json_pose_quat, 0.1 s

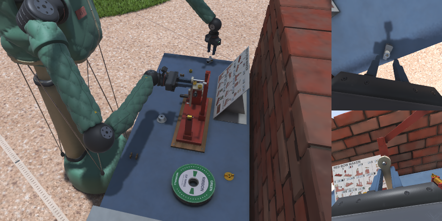R 692 -49 275, 100 0 0, 0 -100 -1, 21. L 761 581 87, 0 0 -100, -79 61 0, 36. Base. Camera 801 -1126 1131, -15 70 -70, 98 22 0
{"right": {"position": [0.692, -0.049, 0.275], "rotation": [0.003, -0.707, 0.003, -0.708], "gripper": 0.021}, "left": {"position": [0.761, 0.581, 0.087], "rotation": [0.000, 0.443, -0.896, 0.002], "gripper": 0.036}, "base": [0.000, 0.000, 0.000]}

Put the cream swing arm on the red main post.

{"right": {"position": [0.693, -0.047, 0.275], "gripper": 0.000}}
